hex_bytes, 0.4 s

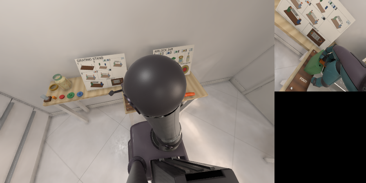R -91 620 383, 0 100 0, -31 0 95, 44, tips 15 4 123, 16 84 124, 6 43 74, -10 40 66, -21 39 59. Base. Camera 778, 0 84 54, 100 0 0

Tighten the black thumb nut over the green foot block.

74F8BA8008008008007E980080080080982A7FA8008008008008008008008008007FF804802
